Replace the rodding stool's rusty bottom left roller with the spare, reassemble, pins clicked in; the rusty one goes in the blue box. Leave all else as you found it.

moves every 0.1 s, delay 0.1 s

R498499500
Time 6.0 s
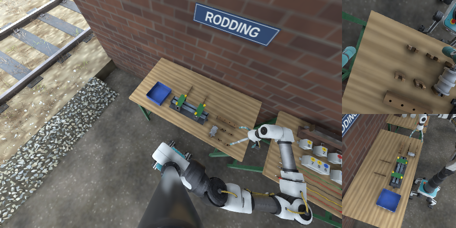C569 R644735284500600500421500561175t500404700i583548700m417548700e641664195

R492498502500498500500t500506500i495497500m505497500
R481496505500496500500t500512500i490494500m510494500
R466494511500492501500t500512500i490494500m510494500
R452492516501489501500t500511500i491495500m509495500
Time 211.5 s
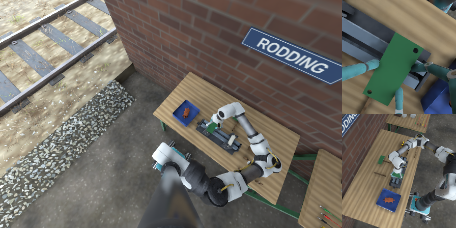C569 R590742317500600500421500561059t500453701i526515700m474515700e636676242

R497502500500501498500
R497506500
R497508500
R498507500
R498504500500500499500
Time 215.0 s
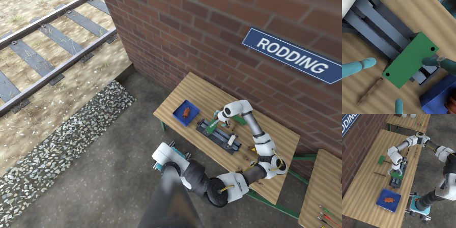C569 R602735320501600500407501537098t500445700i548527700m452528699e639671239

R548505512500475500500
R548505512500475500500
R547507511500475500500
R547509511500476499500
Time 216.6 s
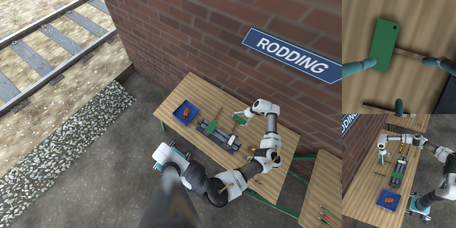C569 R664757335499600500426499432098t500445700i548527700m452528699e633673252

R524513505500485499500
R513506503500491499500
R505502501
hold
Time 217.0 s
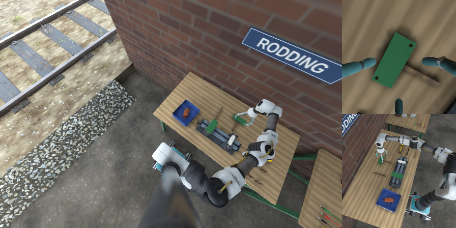C569 R672761336499600500438499421098t500445700i548527700m452528699e629674259

hold
hold
R498512500t500502500i498499500m502499500
R498525500500499500500t500509499i489494499m511494499
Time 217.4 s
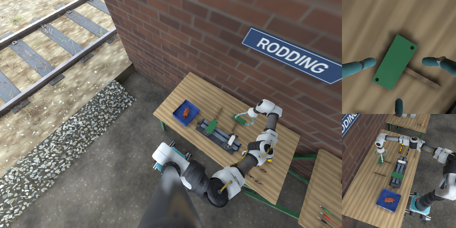C569 R673762337500600500439500421097t500445700i548527700m452528699e629674259

R498534500t500502500i498499500m502499500
R499532500i501501500
R498524499
R498515498
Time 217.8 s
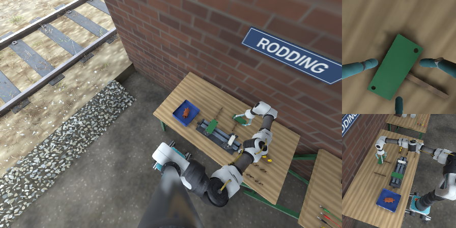C569 R673774337499600499439499420092t500447700i546526700m455526699e625679264

R498507499
hold
hold
hold
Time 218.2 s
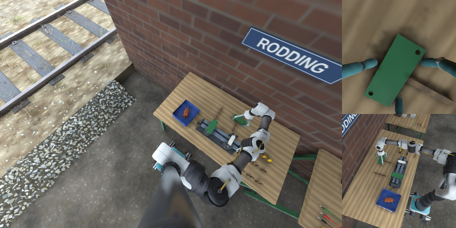C569 R673776337500600500439499420093t500447700i546526699m454526699e624680265

hold
hold
hold
R497497498
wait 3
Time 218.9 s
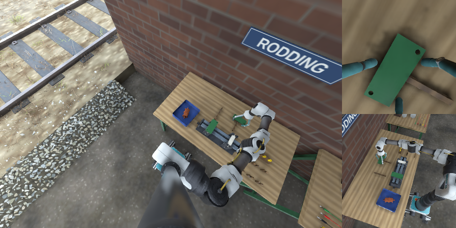C569 R673775337500600500439499421093t500447700i546526699m454526699e624680264

hold
Rt500522500i481489500m519489500
hold
hold
R497498498t500523497i488490499m512490499
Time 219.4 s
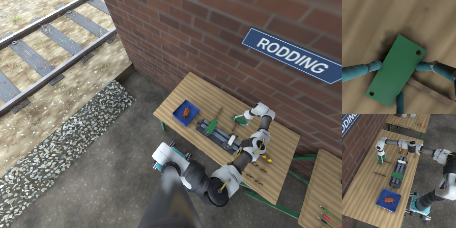C569 R673775337500600500439499420067t500458701i532522700m468522700e624680264

Rt500531494i485484497m514484497
Rt500534493i482478496m517478496
Rt500534492i482473493m517473494
Ri482468491m518468492
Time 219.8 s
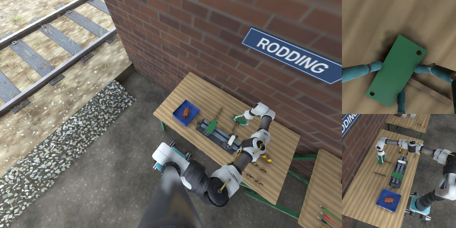C569 R673775336500600500439500420060t500458701i526521701m473521700e624680264

Ri485465490m516464490
hold
hold
hold
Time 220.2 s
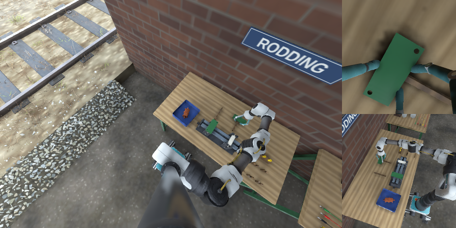C569 R673775336500600500439500420058t500453701i525516699m475516700e624680264

R498492499500502500500
R497486499500505500500
R494478495500510500500
R489471491500515499500
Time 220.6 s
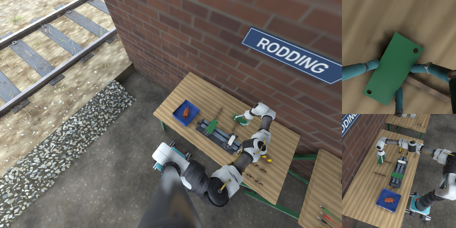C569 R672772335499600499434499425058t500452701i525515699m475515700e626679261

R485466483501520499500
R481465479501522500500
R479466476500523500500
R477468475500523501500
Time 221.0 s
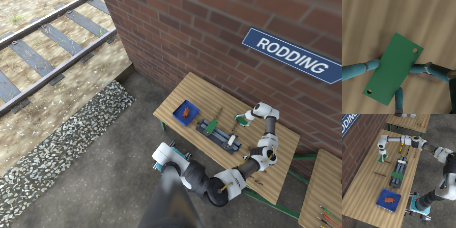C569 R666762329500600500417500444058t500452701i525514699m475515700e634675247

R476469475500524500500
R476469474500524500500
R476469475500524500500
R476469475500524501500
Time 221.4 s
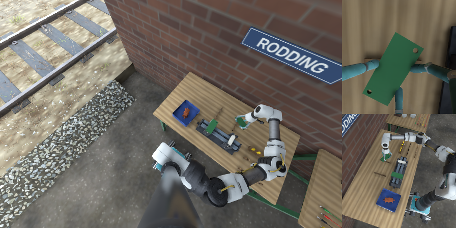C569 R660753322501600500406501465058t500452701i525514699m475515700e639672235

R476470475500524501500
R476471474499524501500
R476472473499523500500
R475474473500523500500
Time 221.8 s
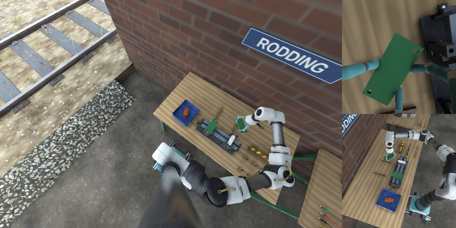C569 R652745314500600500400500492058t500452701i525514699m475515700e641669225

R473480471500523500500
R472487469500524500500
R471493468499524501500
R471495467499524501500
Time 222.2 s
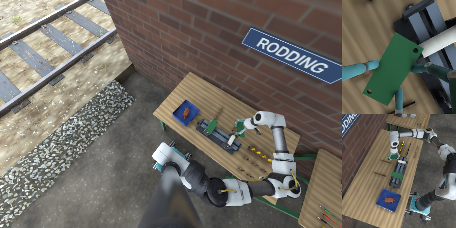C569 R644740304500600501402500519058t500452701i525514699m475515700e642668215

R470497467499524501500
R470498467500524500500e499496468
R471500469500523500500
R473501471500522500500
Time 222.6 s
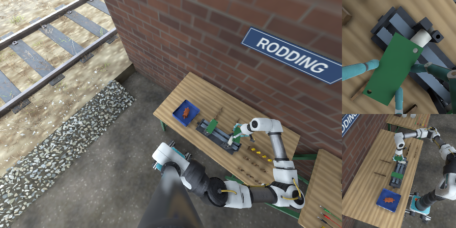C569 R635740293500600500411500545058t500452701i525514699m475515700e642667205

R478503477499518500500
R483503483499514500500
R490502490
R495500495500504500500
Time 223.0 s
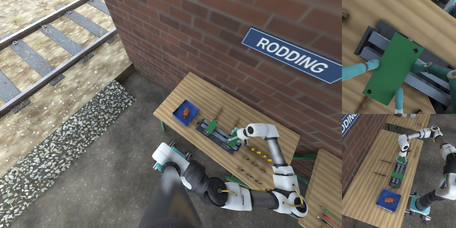C569 R629742287500600500420500560058t500452701i525514699m475515700e641667199

hold
hold
R498497500
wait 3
R499498501
hold
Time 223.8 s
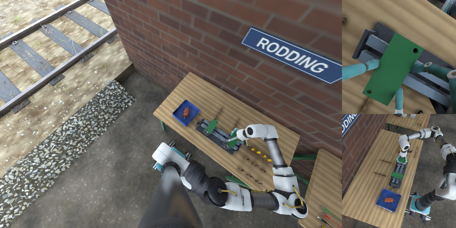C569 R629742287500600500421500561058t500452701i525514699m475515700e641667199

hold
hold
hold
R497501500499500499500
R497506501
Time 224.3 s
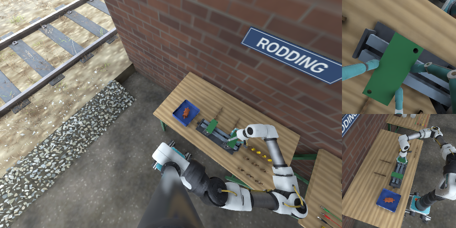C569 R629743287500600500421500561058t500452701i525514699m475515700e641667199

R497508501
R498507501499500499500
R498504500
hold
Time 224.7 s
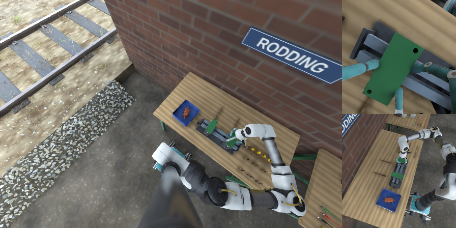C569 R628746287501600499421501561058t500452701i525514699m475515700e641669200

hold
hold
R499497499
R499496499500501500500
R499497499
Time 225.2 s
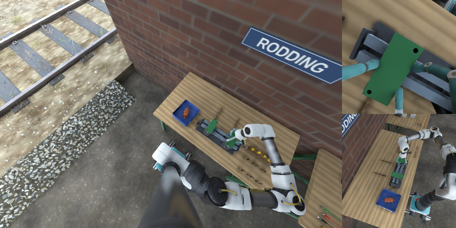C569 R629746287501600499421502561058t500452701i525514699m475515700e641668200

R499498499
hold
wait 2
R498500500t500531495i502501500m499501500
Rt500510499i501500500m499500500
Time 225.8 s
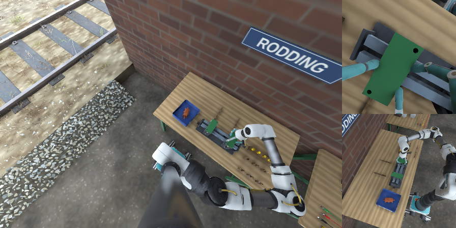C569 R629746287501600499421501562058t500453701i525516699m474516700e641668200

R498499500t500499500i500499500m500499500
Rt500494501i500495500m500495500
Rt500495500i501496500m499496500
Rt500497500i502498500m498498500
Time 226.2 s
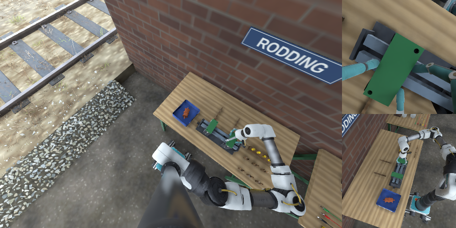C569 R629746287501600499421501562063t500450701i526517700m473518700e641669200

Rt500494500i507502500m493501500
Rt500490499i519509499m482508499
Rt500488499i525513499m474513499
Rt500493499i515509500m483509500
